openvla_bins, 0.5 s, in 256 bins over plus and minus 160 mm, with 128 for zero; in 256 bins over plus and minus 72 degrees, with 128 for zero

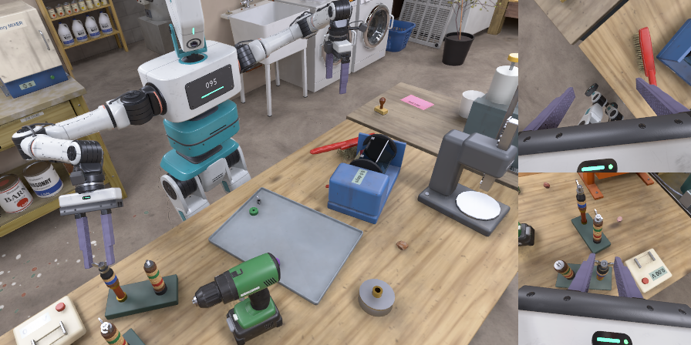R -376 209 816, 15 99 -4, -99 15 -4, 39. L 290 -342 1316, 9 77 64, 20 61 -76, 128. Base. Camera 832, -9 -77 -64

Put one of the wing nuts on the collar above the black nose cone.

128 128 127 130 149 145 106 128 128 128 128 128 128 255 128 128 128
